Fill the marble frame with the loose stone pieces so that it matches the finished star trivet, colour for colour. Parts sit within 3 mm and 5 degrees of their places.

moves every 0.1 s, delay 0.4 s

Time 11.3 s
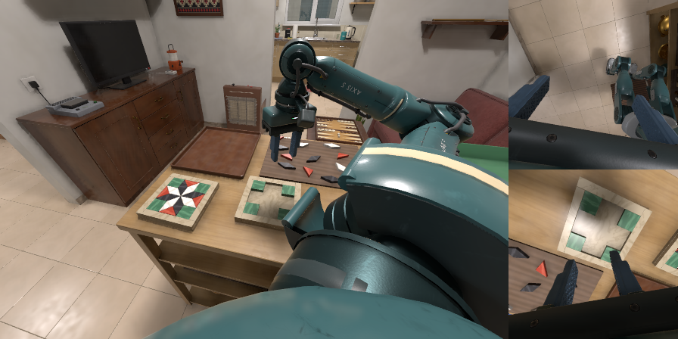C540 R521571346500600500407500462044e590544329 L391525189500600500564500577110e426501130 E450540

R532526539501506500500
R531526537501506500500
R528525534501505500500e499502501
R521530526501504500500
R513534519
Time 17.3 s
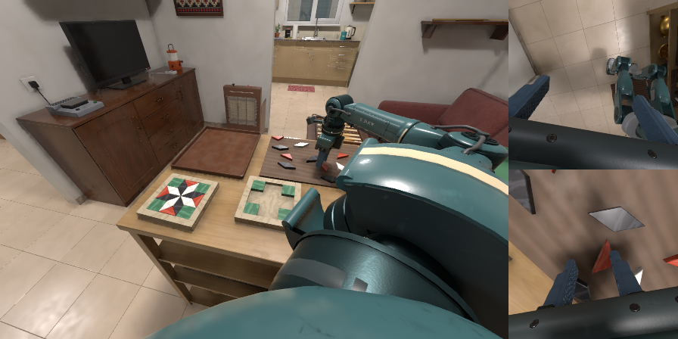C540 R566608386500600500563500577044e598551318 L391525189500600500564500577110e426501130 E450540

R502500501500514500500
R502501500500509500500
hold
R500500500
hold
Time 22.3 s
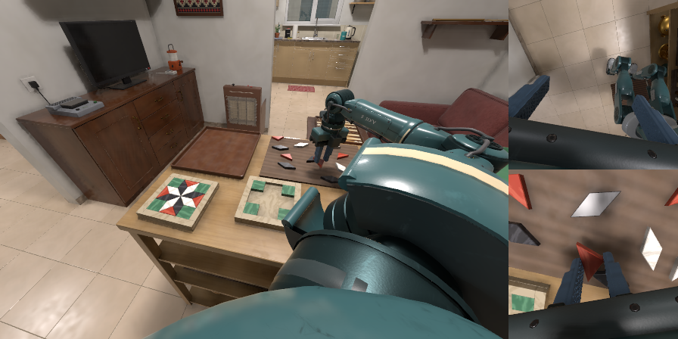C540 R562603382500600501597500524028e598552317 L391525189500600500564500577110e426501130 E450540

R455500477499510500500e488493517
R456500477499510500500
R456500476499511500500
R456501476500511501500
R456502476500510501500
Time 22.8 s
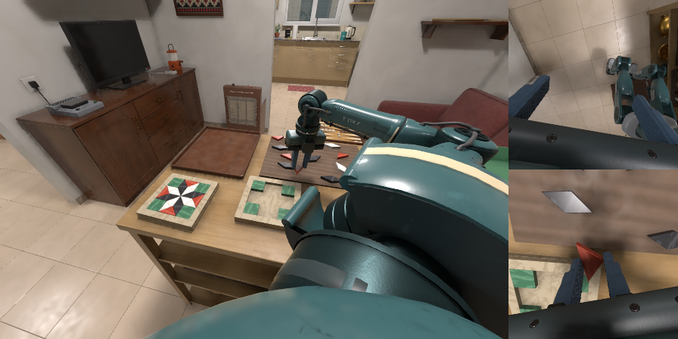C540 R539601370500600500600500506028e595550322 L391525189500600500564500577110e426501130 E450540

R458504477499510500500
R462506479499509500500
R471507485500507501500
R481508490500504501500
R491507495500502500500
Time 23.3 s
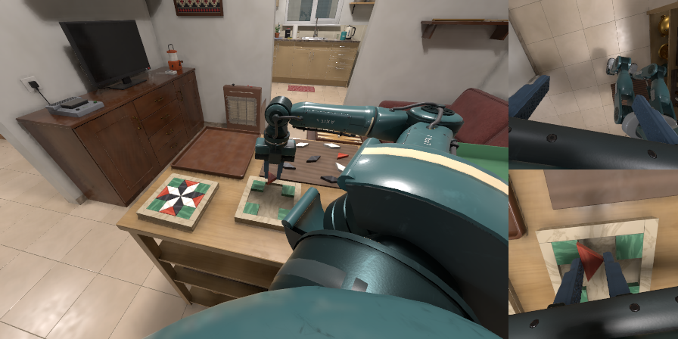C540 R515601358500600500599500487028e585543333 L391525189500600500564500577110e426501130 E450540

R497504499500501500500
hold
R500501500
hold
hold
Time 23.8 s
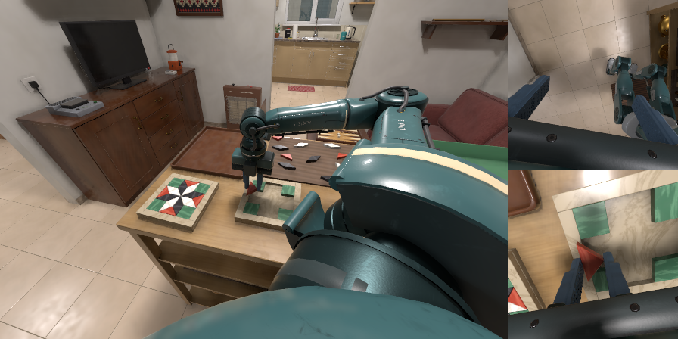C540 R502604351500600500597500477028e575539341 L391525189500600500564500577110e426501130 E450540

R502503498
R503507496500499500500
R503508496
R501507498
R500506499
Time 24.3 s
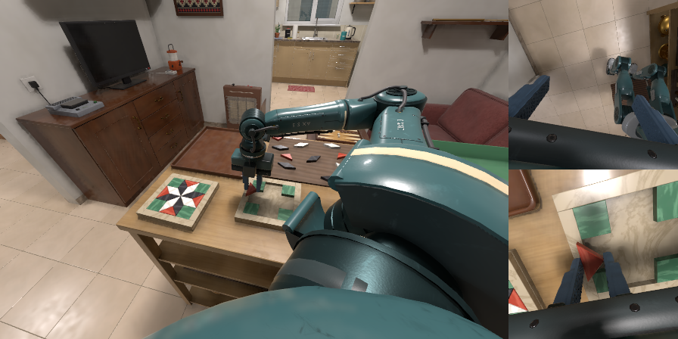C540 R501605350500600500597500476028e574539342 L391525189500600500564500577110e426501130 E450540

R500505500
R500505500
R500505500
R499504500
hold
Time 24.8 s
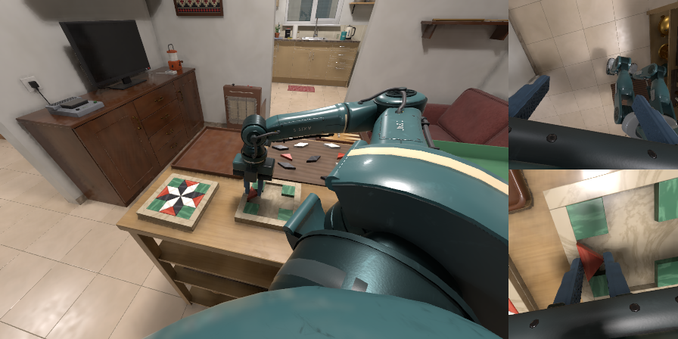C540 R502609349500600500597500477028e575539341 L391525189500600500564500577110e426501130 E450540

hold
R500500500
hold
hold
R500500500500500500515
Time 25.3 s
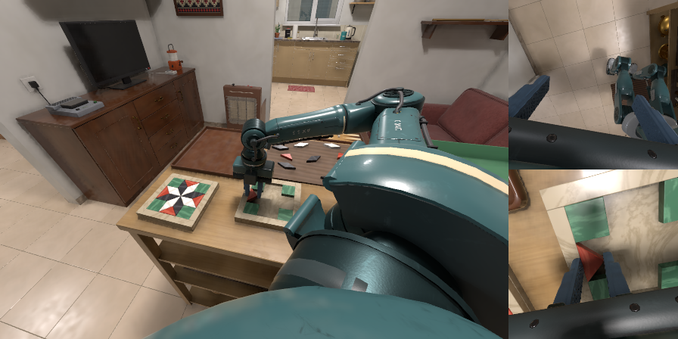C540 R502611349500600500597500477028e574540342 L391525189500600500564500577110e426501130 E450540

R500500500500500500509
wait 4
R500496500
R501492501500500500506
R506488504500502500500
R514486509500505500500
R526487517500508500500
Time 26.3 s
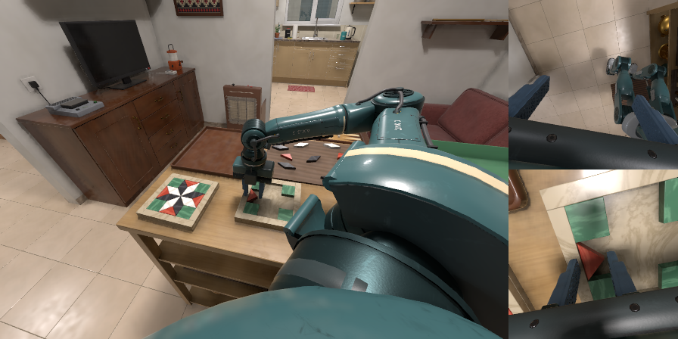C540 R502611349500600500597500477037e574540342 L391525189500600500564500577110e426501130 E450540

R536489524500511500500
R542492528500513500500e527516475
R544495529500515500500
R544498529500515500500
R546500530500515499500
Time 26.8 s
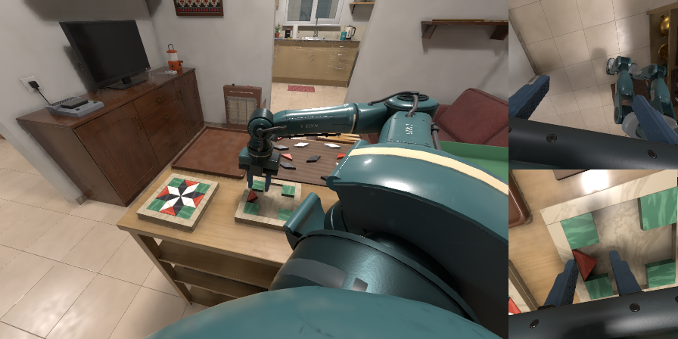C540 R508605353500600500596500471043e581541337 L391525189500600500564500577110e426501130 E450540

R546500530500515499500e512510484
R545500530500514500500e509510487
R544500530500514500500
R545500530501515499500
R545500530501515499500
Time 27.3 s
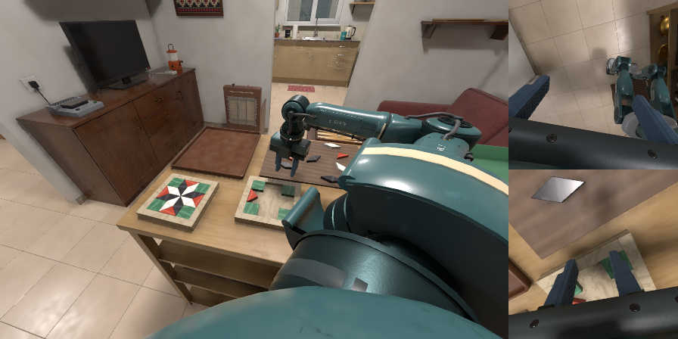C540 R531602368499600500585500447043e593548325 L391525189500600500564500577110e426501130 E450540

R545500530501515500500e500501500
R545500531500515500500e497502503
R545500531500514499500
R544501531501514499500
R544502530501515499500
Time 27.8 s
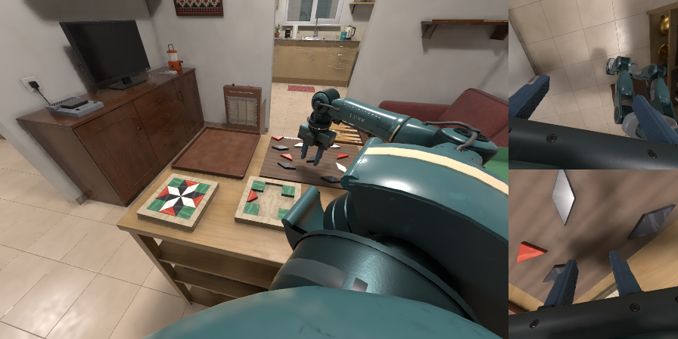C540 R556603384500600500567500426043e596550321 L391525189500600500564500577110e426501130 E450540

R542506529501514500500
R539509527501513500500
R529511521501510499500
R519511515501506499500
R509507508501503499500
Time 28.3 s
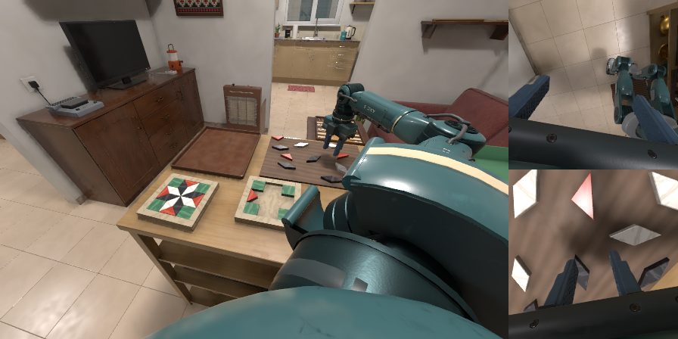C540 R580603399499600499544500410043e592548326 L391525189500600500564500577110e426501130 E450540

R503502504
hold
hold
R500502498
R501504495500499500500
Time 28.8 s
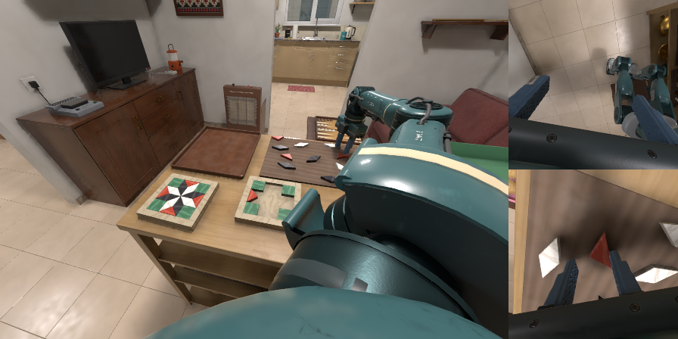C540 R594608408499600500530500405043e584543334 L391525189500600500564500577110e426501130 E450540

R501505494500498500500
R501505495
R500507497
R500508498500500500494
R500506500
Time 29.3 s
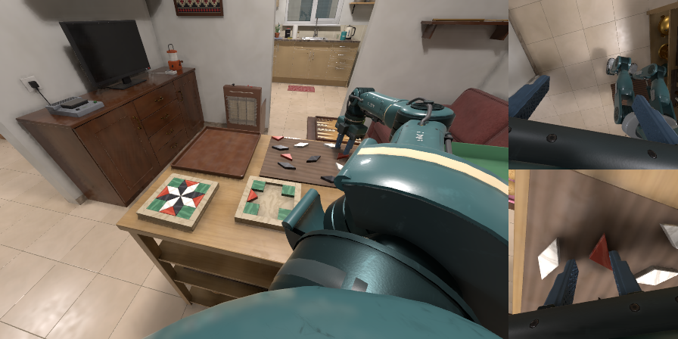C540 R594609408500600500530500405043e585544334 L391525189500600500564500577110e426501130 E450540

R500504500
hold
R500501500
R500501500500500500483
hold
